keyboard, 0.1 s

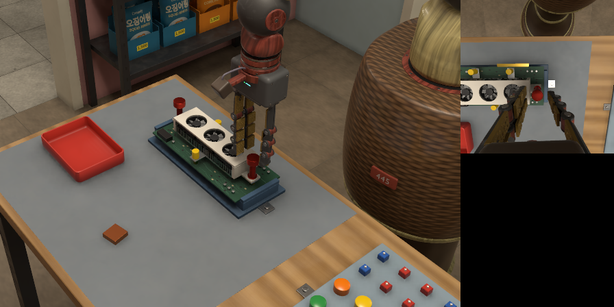R 65 767 931, 0 100 0, 67 0 -74, 42. Camera 885, 2 64 77, 100 -3 0

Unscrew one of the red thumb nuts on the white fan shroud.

> f4
